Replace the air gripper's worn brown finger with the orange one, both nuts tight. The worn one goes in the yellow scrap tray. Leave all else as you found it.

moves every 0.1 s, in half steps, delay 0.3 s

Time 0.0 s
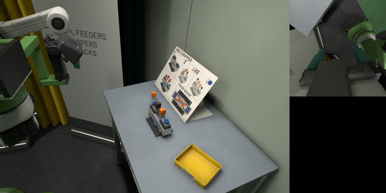C538 R420613436498600502479502402094e343575419

hold
R500496500
R500488500e500488500
R500476500e500474500
R500464500e500462500
R500454500e500458500
R500446500e502454499
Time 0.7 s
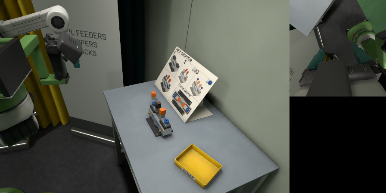C538 R420610436498600502479502402094e343572419

R500450500e502456499
R499456498e500458500
R499460498e500458500
R500458500e500458500
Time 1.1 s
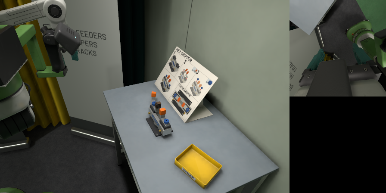C538 R420600436498600502479502402094e343563419

R500458500e500458500
R500456500e500458500
R500460500e500460500
R500460500e500460500
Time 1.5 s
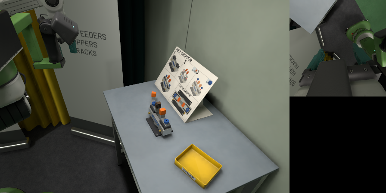C538 R420591436498600502479502402094e343554419

R500458500e500460500
R499462498e500462500
R499464498e498464501
R500460500e500460500
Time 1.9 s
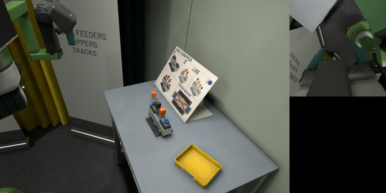C538 R420582436498600502479502402094e343545419

R500458500e500458500
R500458500e500458500
R500464500e498462501
R500474500e498466501
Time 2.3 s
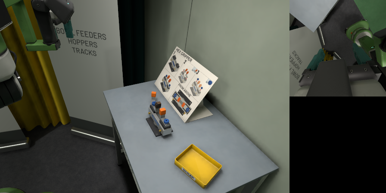C538 R420574436498600502479502402094e343537419

R500486500
hold
hold
hold
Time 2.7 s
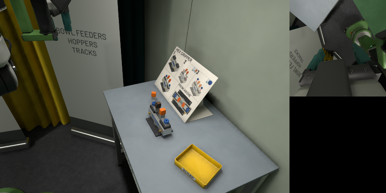C538 R420568436498600502479502402094e343530419

hold
hold
B503503500
B511511500
B521521500
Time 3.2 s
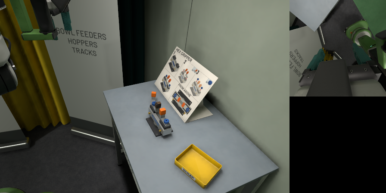C538 R420568436498600502479502402094e343530419

B528528500
B530531500
B529529500
B524524500
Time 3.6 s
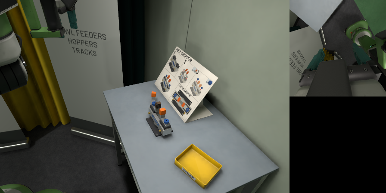C538 R428568445498600502479502402094e350530429

B516516500
hold
hold
hold
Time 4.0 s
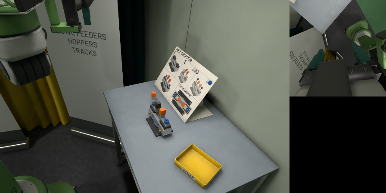C538 R437568457498600502479502402094e359530440

hold
hold
hold
hold
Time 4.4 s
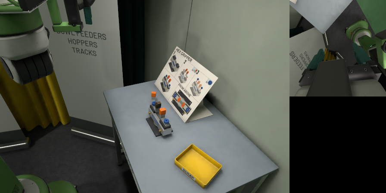C538 R437568457498600502479502402094e360530440

R503510510502506499460
R508522521504514499460
R515542537506528498460
R520560553510540499500e511546530
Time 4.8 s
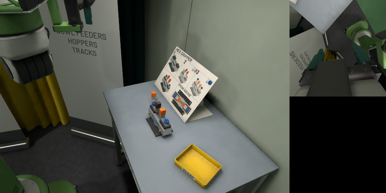C538 R437569458498600503478502403094e360531441

R526576565515550500460e513552531
R533586569516558499460e517564535
R541592561517562501465e518566534
R549594546520564503500e522562531
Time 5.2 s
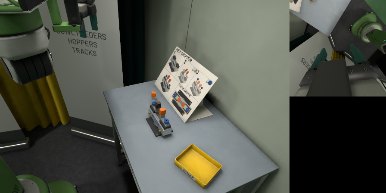C538 R442581468501600509452509413069e362540447

R560596526521566502500e527560529
R570598511521568502500e531556528
R575596501524568503500
R577594494525568505500
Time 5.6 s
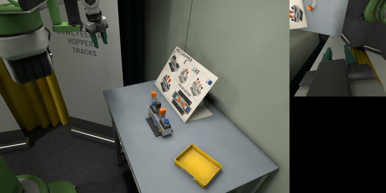C538 R452601478506598521418517445034e367554454

R580588482523568506500
R581578472519570509500
R584564452517570509500e567518530
R588552437514570511500
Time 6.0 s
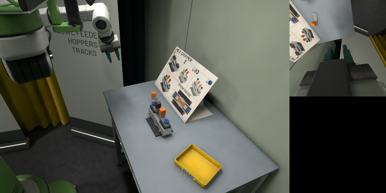C538 R468621477515594531402518494034e376565460

R590542425512570511500
R591538419512570511500
R590536417512570511500
R589534419514570511500e597536511
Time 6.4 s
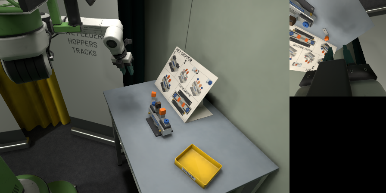C538 R487633465524592530411508545034e393568466

R581530428513564509500e584562502
R567526438510554505500e568556497
R547520455507538504500e548530498
R531510472506522500500e535508498
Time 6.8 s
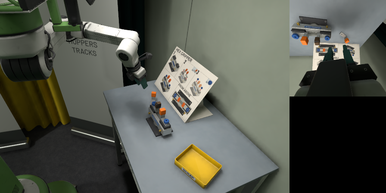C538 R505641448530592525444496583034e413575469

R514506485502510499500e515502500
R505500496500504500500e504504499
R500498500e498500501
hold
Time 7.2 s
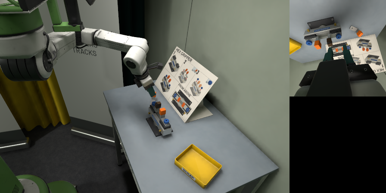C538 R513644441534591523462491592034e421579468

hold
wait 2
R501504504499500504500
R504510507495502510500
R507520510489504518500
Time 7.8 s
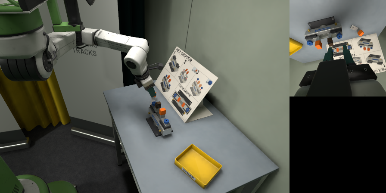C538 R513644441534591523462491592034e421579468

R509530516485504525500
R512538519480504531500
R513542521478506532500
R510544518481506528500
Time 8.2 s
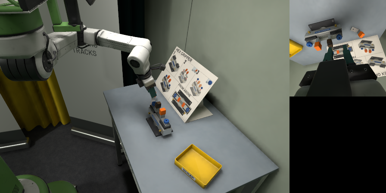C538 R514647443525595517465493593034e426580468

R506548513487504520500
R504550507493502512500
R501546504
R501540502
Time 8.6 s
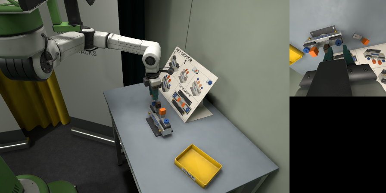C538 R516656447504600503469499595034e436584465

R500530500500500500500
R500520500
R500510500
hold
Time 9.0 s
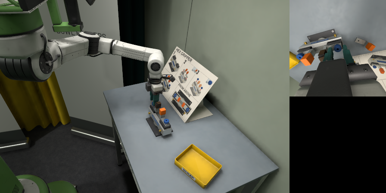C538 R516666448500600500470500595034e438589464

R500500500
hold
hold
hold
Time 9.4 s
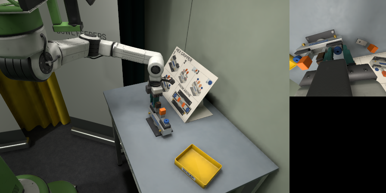C538 R517668448500600500470500595034e438590463

hold
R499500498500500500466
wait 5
R500498500500492500500
R500498500500452500500e500500500
R500498500500406500500
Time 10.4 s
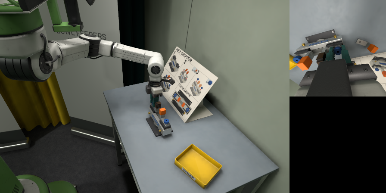C538 R517668448500600500470500595025e438590463

R500498500500384500500
R500498500500378500500e494520495
R500498500500378500500
R500498500500378500500
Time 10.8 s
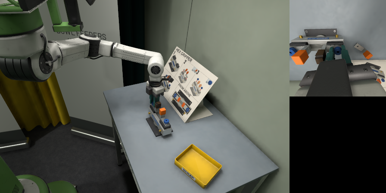C538 R517668448500600500431500572025e437593463

R501498502500378500500e494520493
R501498502500378500500
R499498502500378500500
R498498501500378500500e494524493
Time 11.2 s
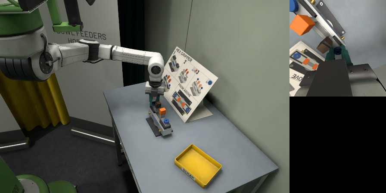C538 R517668448500600500400500491025e436597462

R498498501500378500500
R498498501500378500500
R498498501500378500500e495526489
R498498501500378500500
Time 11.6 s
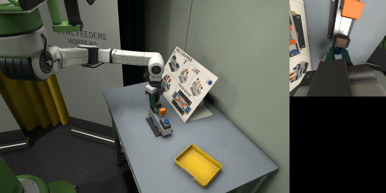C538 R517668448500600500445500417025e435603460

R498498501500378500500
R498498501500378500500e495530485
R498498501500378500500
R498498501500378500500
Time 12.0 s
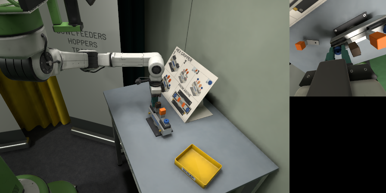C538 R517668448500600500531500405025e435609457

R498498501500378500500e499532482
R498498501500380500500
R498498501500380500500
R498498501500378500500e503532474
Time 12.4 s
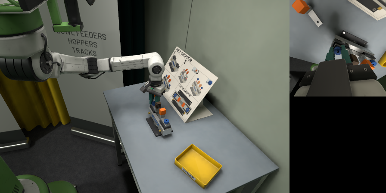C538 R517668448500600500594500465025e434616453

R500498500500378500500
R500498500500386500510e505530474
R500500500500422500507
R500500500500462500500
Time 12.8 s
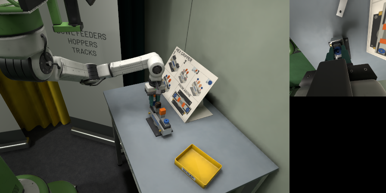C538 R517668448500600500586500551025e435624447

R500500500500488500500
R499500498
hold
hold
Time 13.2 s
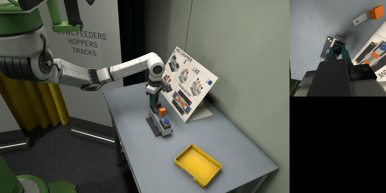C538 R517668448500600500552500585032e435627445

R500498500500500500500
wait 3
R500500500500550500500e496484516
R500500500500600500500
R500498500500620500500e494464529
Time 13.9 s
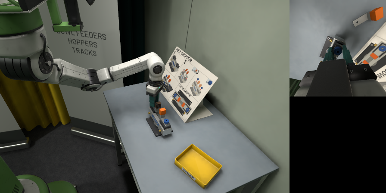C538 R517668448500600500552500585032e436627444

R499498498500620500500
R500500500500620500500e495464526
R500500500500622500500
R500498500500622500500e501462525
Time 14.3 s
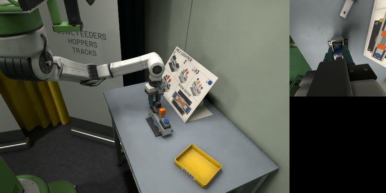C538 R517668448500600501598500522032e434620450

R499498498498622501500
R500498500498622501500
R500500500500622500500e501466518
R500498500500622500500
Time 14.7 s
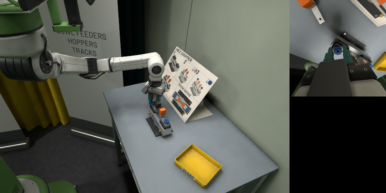C538 R517668448500600500578500437032e434612455

R500498500500622500500
R499500498500620500500e502468514
R499500498500620500500
R500498500500622500500
